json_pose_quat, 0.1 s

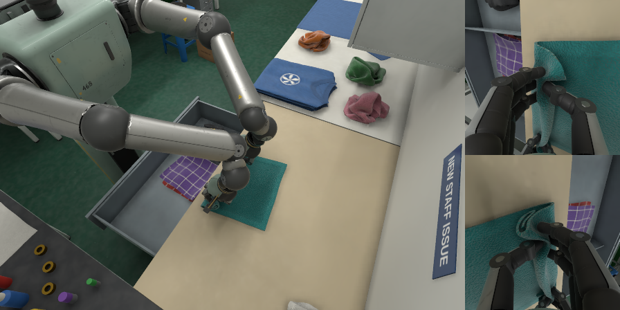R 560 -64 818, -39 3 -92, -92 -1 39, 5, tips 0 -8 141, 23 2 144, 0 15 148, -23 7 146. L 552 108 820, -41 -3 -91, 91 0 -41, 6, tips 0 8 141, 23 -5 144, 0 -15 147, -23 -8 146. Base. Camera 832 -357 1592, -32 49 -81, 87 49 -4
{"right": {"position": [0.560, -0.064, 0.818], "rotation": [0.130, 0.693, -0.692, -0.152], "gripper": 0.005, "thumb": [0.000, -0.008, 0.141], "index": [0.023, 0.002, 0.144], "middle": [0.000, 0.015, 0.148], "ring": [-0.023, 0.007, 0.146]}, "left": {"position": [0.552, 0.108, 0.820], "rotation": [0.140, -0.691, -0.692, 0.158], "gripper": 0.006, "thumb": [0.000, 0.008, 0.141], "index": [0.023, -0.005, 0.144], "middle": [0.000, -0.015, 0.147], "ring": [-0.023, -0.008, 0.146]}, "base": [0.000, 0.000, 0.000]}

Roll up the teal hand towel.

{"right": {"position": [0.554, -0.065, 0.818], "rotation": [0.137, 0.692, -0.691, -0.158], "gripper": 0.001, "thumb": [0.000, 0.007, 0.133], "index": [0.023, -0.004, 0.141], "middle": [0.000, -0.003, 0.141], "ring": [-0.023, -0.003, 0.141]}, "left": {"position": [0.550, 0.109, 0.820], "rotation": [0.145, -0.689, -0.692, 0.158], "gripper": 0.000, "thumb": [0.000, -0.006, 0.134], "index": [0.023, 0.002, 0.141], "middle": [0.000, 0.000, 0.141], "ring": [-0.023, 0.002, 0.141]}}
